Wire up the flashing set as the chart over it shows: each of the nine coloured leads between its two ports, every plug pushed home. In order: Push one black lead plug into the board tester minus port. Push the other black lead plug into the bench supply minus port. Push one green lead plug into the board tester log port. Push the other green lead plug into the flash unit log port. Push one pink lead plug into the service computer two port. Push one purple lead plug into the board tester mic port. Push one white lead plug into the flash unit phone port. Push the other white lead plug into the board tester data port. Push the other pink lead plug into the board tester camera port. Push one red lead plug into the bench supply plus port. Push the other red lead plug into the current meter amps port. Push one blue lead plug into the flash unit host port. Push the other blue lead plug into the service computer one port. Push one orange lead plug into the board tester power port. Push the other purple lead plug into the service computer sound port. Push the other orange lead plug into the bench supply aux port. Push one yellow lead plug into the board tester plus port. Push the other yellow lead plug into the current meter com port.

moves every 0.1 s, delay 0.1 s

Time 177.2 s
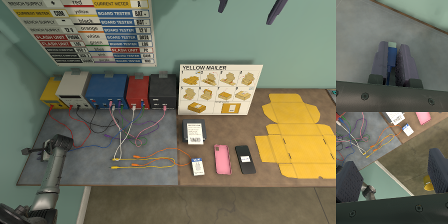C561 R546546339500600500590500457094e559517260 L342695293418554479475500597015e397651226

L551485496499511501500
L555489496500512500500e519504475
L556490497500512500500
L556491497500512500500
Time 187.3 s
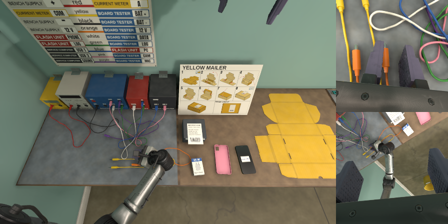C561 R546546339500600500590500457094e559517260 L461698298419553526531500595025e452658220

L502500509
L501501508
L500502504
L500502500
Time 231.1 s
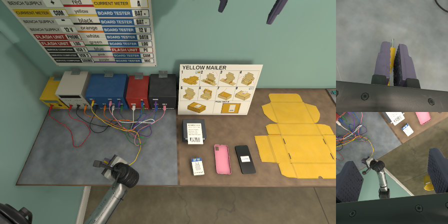C561 R546546339500600500590500457094e559517260 L426687287427554542550500587010e421652197

L461471531500515500500
L459476532501516500500
L457483533501516500500
L455490534500516500500
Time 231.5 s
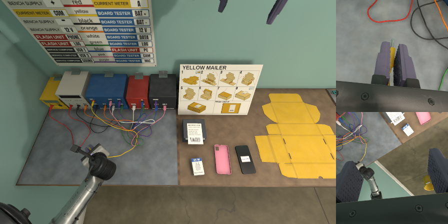C561 R546546339500600500590500457094e559517260 L409675300438554557568500574010e401648202

L455494535500516500500
L455497535500516500500
L455498534500515500500
L455498534500515500500
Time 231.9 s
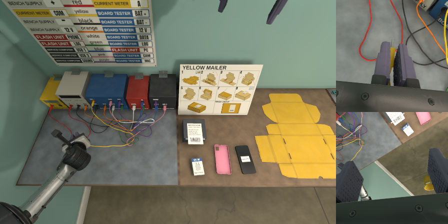C561 R546546339500600500590500457094e559517260 L390673315453554570583500556010e378636210

L455498534500515500500
L455499533500516500500
L455501533500516500500
L455504533500515500500
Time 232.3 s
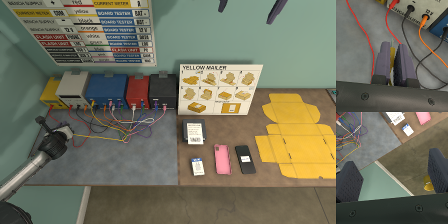C561 R546546339500600500590500457094e559517260 L371672329470553579593500536010e362621220

L456509533500514500500
L457515532500513500500
L458522530500512500500
L462527528500512500500
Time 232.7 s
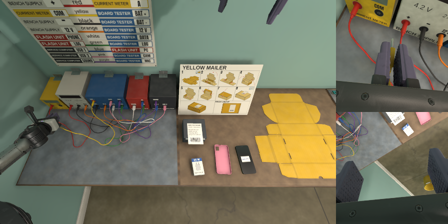C561 R546546339500600500590500457094e559517260 L353677344486553584599500516010e355611233

L472530527500511500500
L484530525499509500500
L494521522499505500500
L499510518
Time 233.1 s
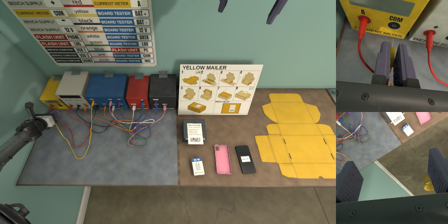C561 R546546339500600500590500457094e559517260 L342689356499553585600499501010e362618253

L501503510
L501501503
hold
hold
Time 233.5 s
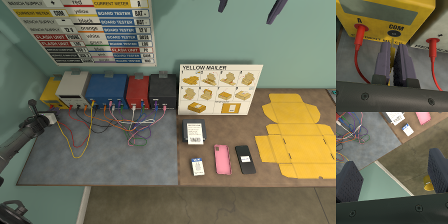C561 R546546339500600500590500457094e559517260 L342690359499554584600500501010e363618256

hold
hold
L501500503500501500500
L501500506501501501500
L500499508
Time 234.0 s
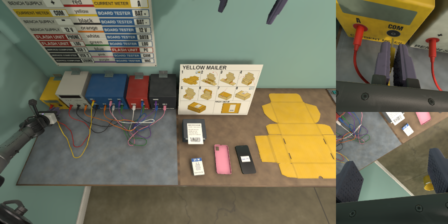C561 R546546339500600500590500457094e559517260 L342690359500553585600500500010e363618256

L500500508500500500500
L500499509
L500498511
L500497512
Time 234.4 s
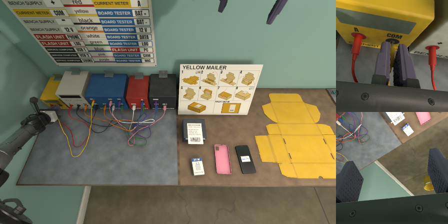C561 R546546339500600500590500457094e559517260 L342690362500553585600500500010e365619260

L500496514
L500495514
L500494516
L500494515
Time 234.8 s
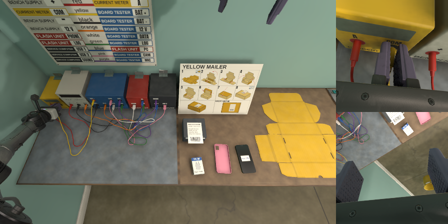C561 R546546339500600500590500457094e559517260 L342690365500554584600500500010e365618264

L500494511
L500495508
L500497504
L500498501
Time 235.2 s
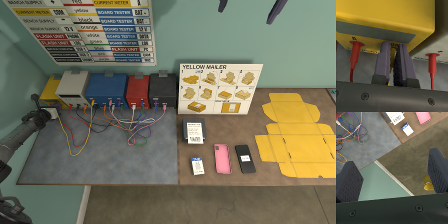C561 R546546339500600500590500457094e559517260 L342690365500555584600500500010e366618264

L500500498
L501500497
hold
hold
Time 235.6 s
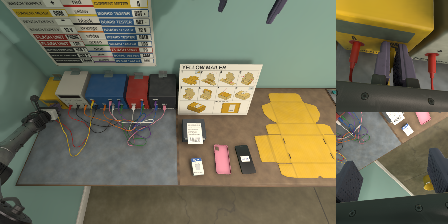C561 R546546339500600500590500457094e559517260 L342690365499553585600500501010e366619262

L500500498500501500512
hold
hold
L500500497
hold
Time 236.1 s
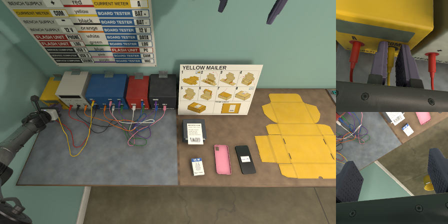C561 R546546339500600500590500457094e559517260 L342690365500553585600500500020e366619262

hold
hold
L500494496
L500486490500500500538
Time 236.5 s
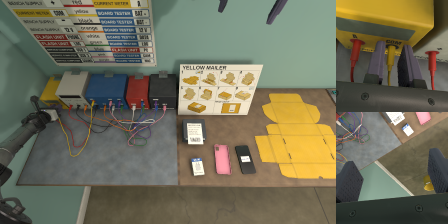C561 R546546339500600500590500457094e559517260 L342690364500553585600500500022e366619262

L499474481
L500466475
L510463473
L524464475
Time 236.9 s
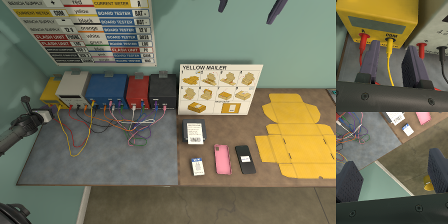C561 R546546339500600500590500457094e559517260 L344676354500553585600501500043e354606248

L538470479
L546476484e492485480
L550480486
L552482486
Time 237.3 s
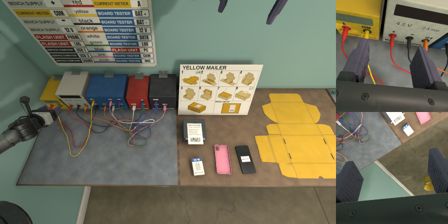C561 R546546339500600500590500457094e559517260 L362665346500553585600501500060e349598238

L550483486
L548482487
L538486490
L526491493
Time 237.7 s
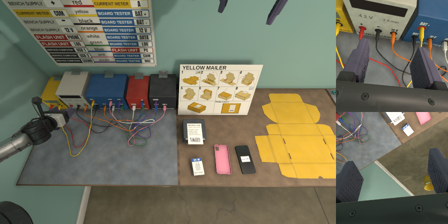C561 R546546339500600500590500457094e559517260 L381658341500553585600501500060e349597236

L513495497
L505498499
hold
hold
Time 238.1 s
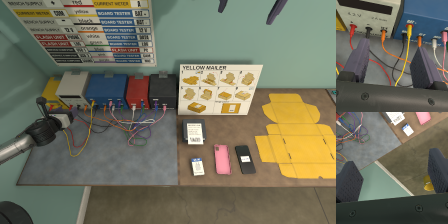C561 R546546339500600500590500457094e559517260 L385657340500553585600500500060e349597237

hold
hold
hold
hold
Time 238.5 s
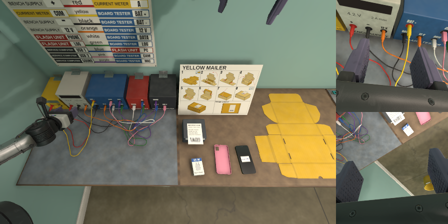C561 R546546339500600500590500457094e559517260 L385657340500553585600500500060e349597237

hold
hold
hold
hold
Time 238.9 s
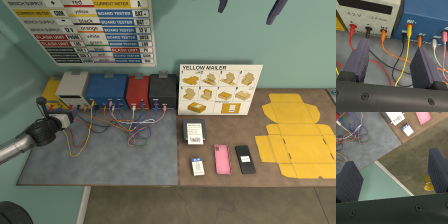C561 R546546339500600500590500457094e559517260 L384657340500553585600500500060e349597236

done
